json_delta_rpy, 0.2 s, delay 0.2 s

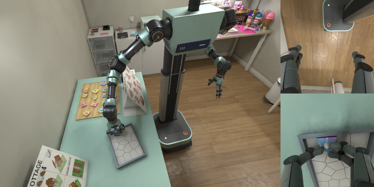R 319 -591 29, 0 1 -100, -13 99 1, 11, tips 0 -17 130, 12 14 131, -12 9 129. L 173 242 85, 0 -3 -100, -100 7 0, 126, tips 0 75 145, 12 -74 147, -12 -74 147. Base. Camera 905 -514 930, -71 14 -69, 24 97 -5

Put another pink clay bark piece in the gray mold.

{"right": {"position": {"x": -25.2, "y": -38.1, "z": 4.8}, "grip": 0.20}}
